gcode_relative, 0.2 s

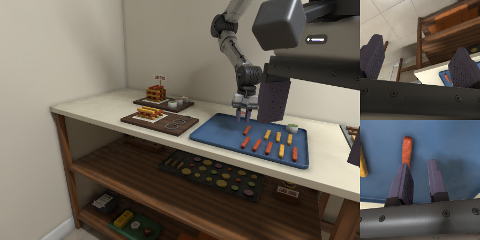R 97 -246 65, 0 0 -100, 83 -56 0, 24. L 461 229 265, 0 0 -100, 0 -100 0, 94. Base. Camera 680 353 346, -42 -84 -35, -90 44 4

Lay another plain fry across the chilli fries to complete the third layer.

T1 G91 G1 X-34.3 Y33.6 Z-4.2 A0.0 B-0.1 C-7.9 S23.9
